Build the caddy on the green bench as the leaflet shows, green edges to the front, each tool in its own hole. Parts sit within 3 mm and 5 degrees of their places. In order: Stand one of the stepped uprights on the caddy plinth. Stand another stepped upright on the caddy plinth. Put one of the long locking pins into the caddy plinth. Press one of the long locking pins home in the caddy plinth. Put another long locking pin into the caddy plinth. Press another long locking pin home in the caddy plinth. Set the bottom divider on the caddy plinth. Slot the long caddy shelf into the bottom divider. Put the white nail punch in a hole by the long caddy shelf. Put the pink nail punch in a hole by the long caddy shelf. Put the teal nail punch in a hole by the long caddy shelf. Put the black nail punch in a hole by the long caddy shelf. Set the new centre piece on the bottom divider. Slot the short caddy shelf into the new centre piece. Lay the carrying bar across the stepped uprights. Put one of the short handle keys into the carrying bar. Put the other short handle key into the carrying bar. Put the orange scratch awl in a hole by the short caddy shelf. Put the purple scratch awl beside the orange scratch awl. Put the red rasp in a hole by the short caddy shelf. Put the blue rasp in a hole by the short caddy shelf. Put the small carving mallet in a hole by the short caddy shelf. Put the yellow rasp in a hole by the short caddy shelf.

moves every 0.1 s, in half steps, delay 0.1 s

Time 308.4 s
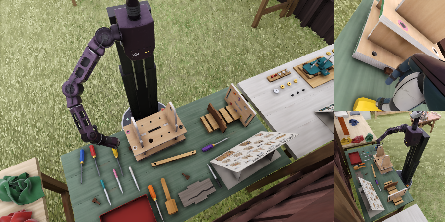C561 R419812360502600500600498509015t513520604i513558605m505536562r492534555l482533550e375729402

B525452563
B527449566
B527448567
B525451565
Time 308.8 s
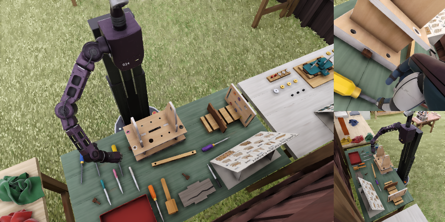C561 R429813334503600501595497531015t513520604i513558605m505536562r492534555l482533550e376729371

B522457557
B519463548
B514473535
B508484522
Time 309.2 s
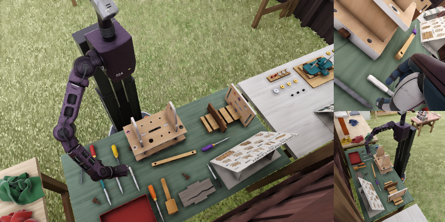C561 R438813320502600501590497543015t513520604i513558605m505536562r492534555l482533550e382728348

hold
hold
hold
hold
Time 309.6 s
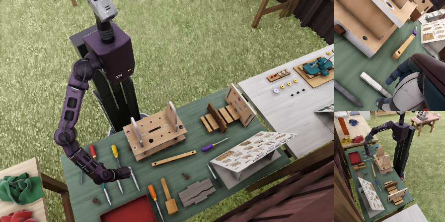C561 R438812321502600501590498544015t513520604i513558605m505536562r492534555l482533550e382728346

hold
hold
hold
hold
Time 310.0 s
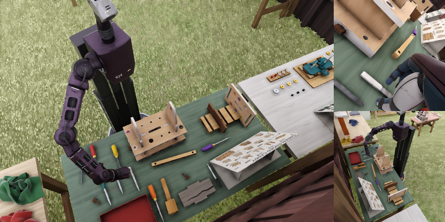C561 R438813321502600501590497544015t513520604i513558605m505536562r492534555l482533550e382729346

R509510518
R516524530
R521536542
R521538542
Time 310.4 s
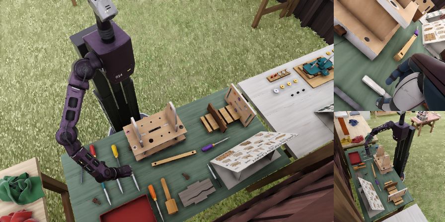C561 R441817325502600501590497544015t513520604i513558605m505536562r492534555l482533550e384731347

R518536536
R511532523
R505530512
R503526504
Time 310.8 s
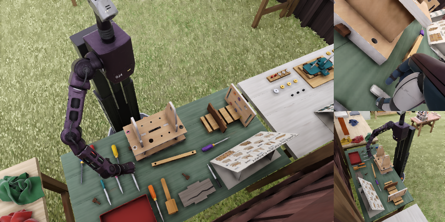C561 R443824330502600501590497544015t513520604i513558605m505536562r492534555l482533550e387736350

R501516503
hold
hold
hold
R502500501
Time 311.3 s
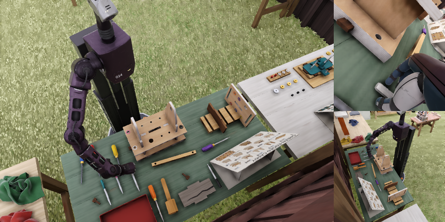C561 R443826330502600501590497544015t513520604i513558605m505536562r492534555l482533550e388737350

R502502501
R501504503
R501498503
hold
hold
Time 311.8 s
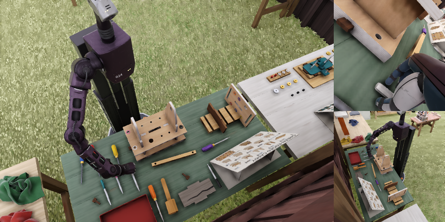C561 R443826330502600501590498544015t512520604i513558605m505536562r492534555l482533550e388737350

hold
hold
hold
Rt500505500i500495500
hold
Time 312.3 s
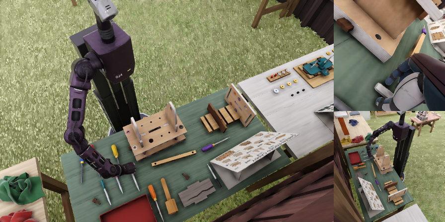C561 R443826330502600501590497544013t513521604i513558606m505536562r492534555l482533550e388737350

Rt500505500i500494500
Rt500504500i500494500
Rt500504500i500494500
Rt500504500i501494500
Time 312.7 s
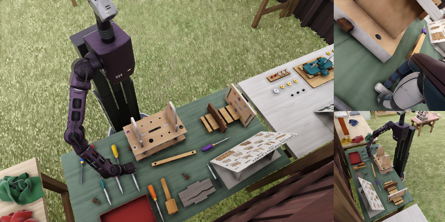C561 R443826330502600501590497544004t513527604i513550606m505536562r492534555l482533550e388737350

Rt500501500i500497500
Rt500504499i501494498m500500499l500500499
Rt501509497i502490496m500500497r500500498l501500498
Rt501511496i502490495
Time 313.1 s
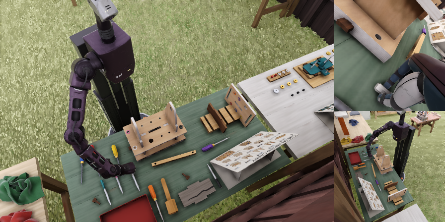C561 R443826330502600501590497544003t513527605i513548606m505537561r492534555l482533549e388737350

Rt501512496i502489496m500500497r500500497l501500498
Rm500500497l501500498
Rr500500498
Rm500500497r500500498l500500498
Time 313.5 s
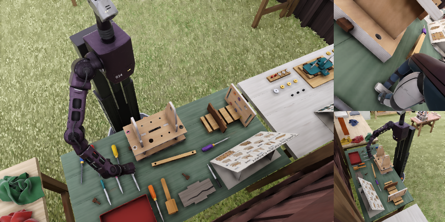C561 R443826330502600501590497544002t513528604i514548606m505537556r492534551l483533546e388737350

hold
Rm500500498r500500498l500500498
Rm500500498r500500498
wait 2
R503476499m500501498r500501499l500501499
R505452494501500503500
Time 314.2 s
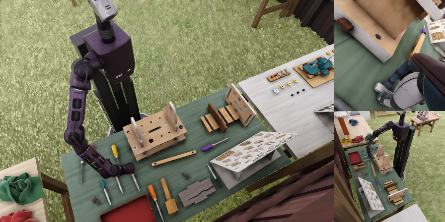C561 R443826330502600501590497544002t513528604i514548606m505537554r492534549l482533544e387737350

R506432487
R509424487503500504500t502511497r499501499l500501499
R510420485504500504500
R511422483504500504500
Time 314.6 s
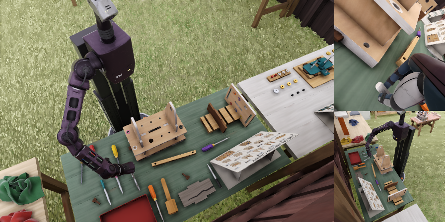C561 R445810327500600503590499544003t513528604i514548606m505538552r491535548l482534543e383728345

R512424481504500504500
R513426479r500501499l500501500e497460479
R513430479504500502500
R513432478505500503500
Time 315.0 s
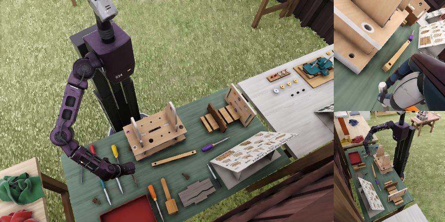C561 R447796323498600505590500544003t513528604i514548606m505538552r491536547l482535543e381720341

R513436479505500503500
R512444481504500502500
R507466490
R503486499502500501500
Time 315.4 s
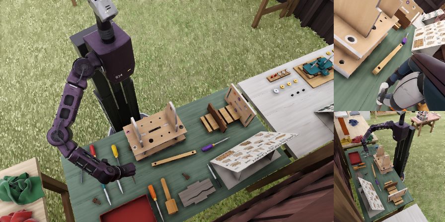C561 R449786319496600508590500544003t513528604i514548606m505538552r491536547l482535543e382716339

hold
R501498503
hold
R499488511502504501500
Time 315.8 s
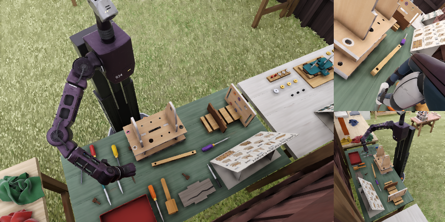C561 R449785319496600508590500544003t514528604i514548606m505538552r491536547l482535543e383716339

R497470528505512503500
R494452544510520503500
R492436556512528504500
R493430564516534504500
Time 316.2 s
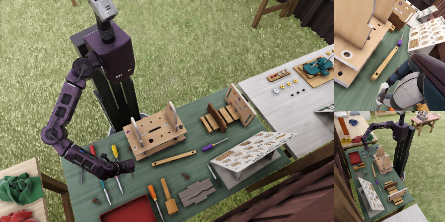C561 R448777326496599514595500532003t514528604i514548606m505538552r491536547l482535543e375711340

R496428563517536502500
R498432557517536502500
R499436551518536500500
R501440547518534500500
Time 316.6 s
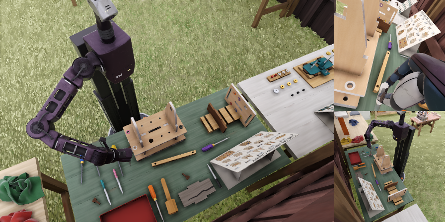C561 R447762339500596527600498504003t513528604i514548606m505538552r491536547l482535543e365703343

R502444546516534499500
R504448545517536497500
R505452543518536496500
R509464540515534496500
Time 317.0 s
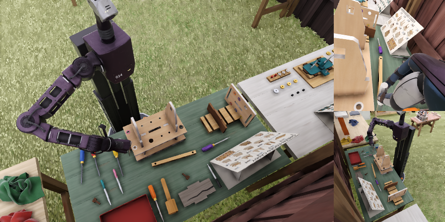C561 R448752347510593537598497480003t513528604i514548606m505538552r491536547l482535543e358698347

R513484536513530496500
R519512530511522496500
R521538520
R519542512503504499500e519516489
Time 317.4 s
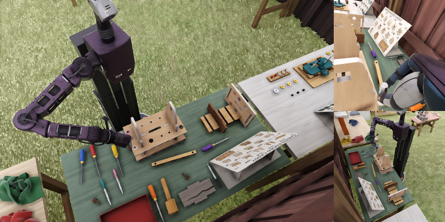C561 R451754352517590540595497467003t513528604i514548606m505538552r491536547l482535543e358699347

R511526505
hold
hold
hold
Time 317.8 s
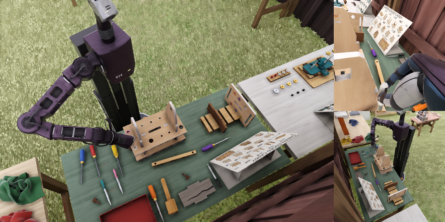C561 R452757353517590541594497467003t513528604i514548606m505538552r491536547l482535543e359700346

R502502505
R503504508
R502506510
R501506512
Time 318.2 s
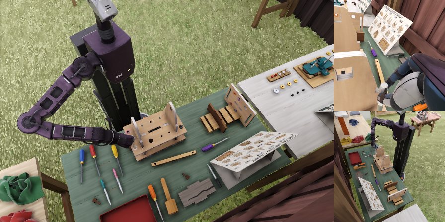C561 R452758354517590541594497467003t513528604i514548606m505538552r491536547l482535543e359700346

R501506512
R502506510
R504508506
R503510504
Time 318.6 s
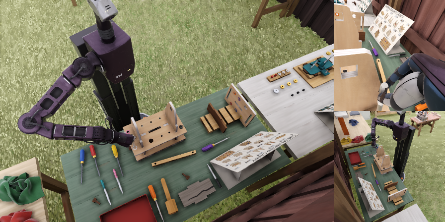C561 R452759355517590540594497467003t513528604i514548606m505538552r491536547l482535543e359701346

R501510503
R501510503
R503510504
R504510502
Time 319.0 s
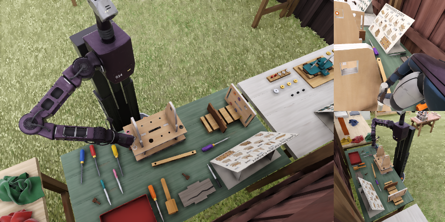C561 R452762355517590541594497467003t513528604i514548606m505538552r491536547l482535543e360702346

R502510501
R502510501
R501512503
R501510503
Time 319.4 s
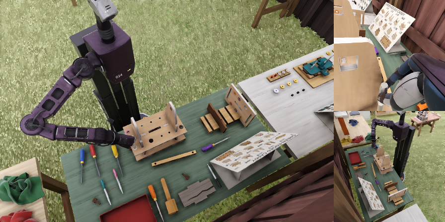C561 R453764355517590541594497467003t513528604i514548606m505538552r491536547l482535543e361703346

R501506503
hold
hold
hold
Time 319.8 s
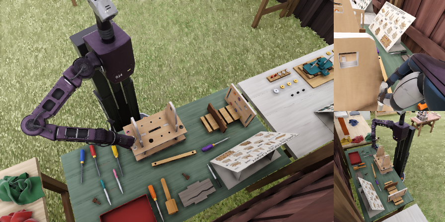C561 R452765355517590541594497467003t513528604i514548606m505538552r491536547l482535543e361703346

R500516496506500501500
R498534486512500499500
R499550484513500497500
R500556487511500496500
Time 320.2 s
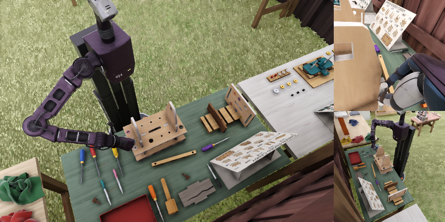C561 R452772353518587547594498467003t513528604i514548606m505538552r491536547l482535543e362706345

R500558496
R500554500
R501548503
R499540502
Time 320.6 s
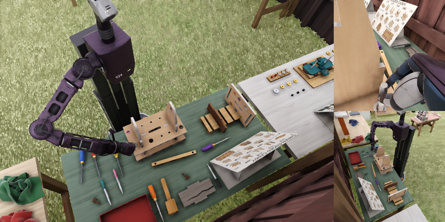C561 R452783352518585549594498467003t513528604i514548606m505538552r491536547l482535543e365712345

R501526503
hold
hold
hold
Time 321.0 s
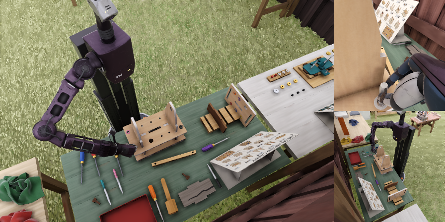C561 R452785352518586548594498467003t513528604i514548606m505538552r491536547l482535543e366714346

hold
hold
R504496502t502512496
hold
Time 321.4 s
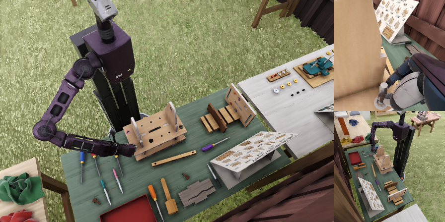C561 R452785352518586548594498467002t513528604i514548606m505538552r491536547l482535543e366713345

hold
hold
R501502503
R501506503
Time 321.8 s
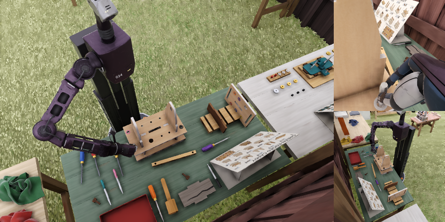C561 R452785352518586548594498467002t514528604i514548606m505538552r491536547l482535543e366713345

R501508503
R501510503
R501510503
R501510503500498500500
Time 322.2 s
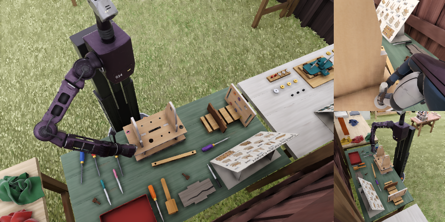C561 R452787352518586548594498467002t514528604i514548606m505538552r491536547l482535543e367715346

R502508501
hold
R501498503
hold
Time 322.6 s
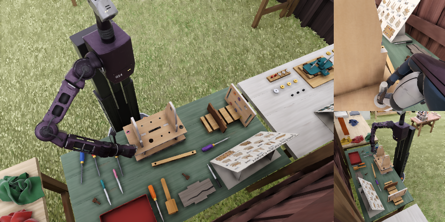C561 R452788352518586549595498468002t514528604i514548606m505538552r491536547l482535543e367716346

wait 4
Rt501507498i501493498
Rt500501500i500499500
Rt500498500i500502500
Rt500496500i500503500
Rt500492500i499509500m500500501r500499501l500499501
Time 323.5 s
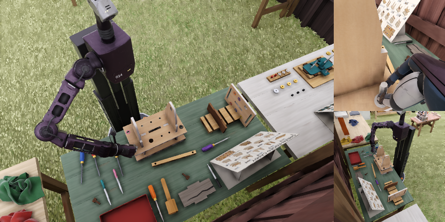C561 R452788352518586549595498468006t514526604i514551606m505538552r491536547l482535543e367715346

Rt499488500i499513499m500500502r500498503l500500502
Rt499492500i499510499m500498506r500499505l500499503
Rm500499507r500499503l501498505
Rm500499506r500500502
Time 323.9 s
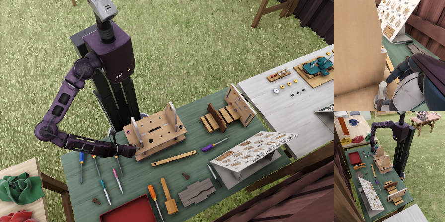C561 R452788352518586549595498468021t513516604i513563605m505536559r492534551l482533547e367715346

Rm500500504r500500502l500500502
R501492503l500500502
R502474501r500500502
R499452497r500500502
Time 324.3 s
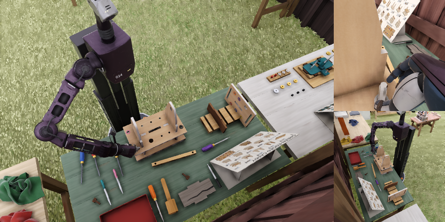C561 R452786352518586549595498468021t513515604i513563605m505536562r492534553l482533549e366714346

R497432492
R496428487r500500501
R496438487
R496456489
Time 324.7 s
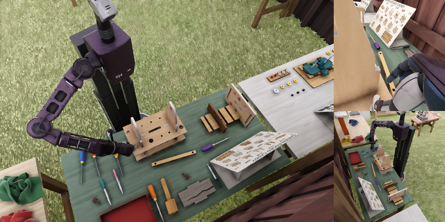C561 R451773349518586548595498468021t513515604i513563605m505536562r492534555l482533550e362707346

R500476496
hold
hold
hold
hold
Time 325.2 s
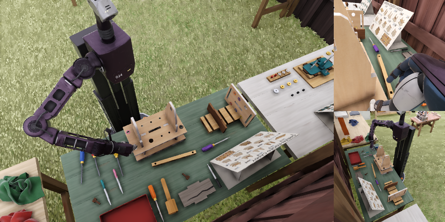C561 R451770349518586549595498468021t513515604i513563605m505536562r492534555l482533550e362706346

hold
R502502501
hold
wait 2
R496508496496494500500
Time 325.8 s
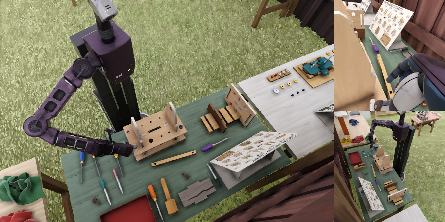C561 R451770348518586549595498468021t513515604i513563605m505536562r492534555l482533550e362706346

R487518485489486499500
R479530474482476500500
R472540466480472499500
R464548464479470501500
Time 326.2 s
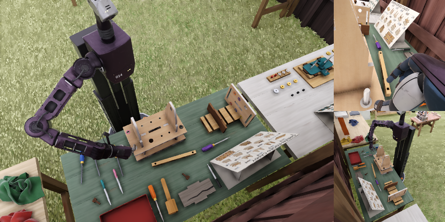C561 R446776343512590542598496481021t513515604i513563605m505536562r492534555l482533550e362708346

R457552461478468500500t500503500i500497500
R451556460476468499500t500505500i500496500
R446562460478468500500
R443564458477468502500t500503500i500498500
